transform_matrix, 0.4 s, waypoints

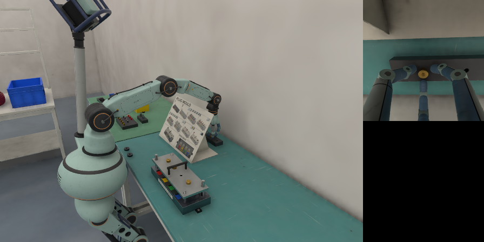R 662 22 44, 0 0 -100, 51 86 0, 35, tips 0 -25 147, 22 13 147, -22 13 147. Base. Camera -199 -1156 765, 44 81 -39, 88 -48 -2
matrix: -0.863 0.506 -0.001 0.662 0.506 0.863 -0.004 0.022 -0.001 -0.004 -1.000 0.044; gripper: 0.035; thumb: 0.000 -0.025 0.147; index: 0.022 0.013 0.147; middle: -0.022 0.013 0.147
base: 0.000 0.000 0.000

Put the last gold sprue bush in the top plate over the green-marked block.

matrix: -0.862 0.507 0.000 0.662 0.507 0.862 -0.005 0.022 -0.003 -0.004 -1.000 0.038; gripper: 0.021; thumb: 0.000 -0.013 0.147; index: 0.012 0.006 0.146; middle: -0.012 0.007 0.147
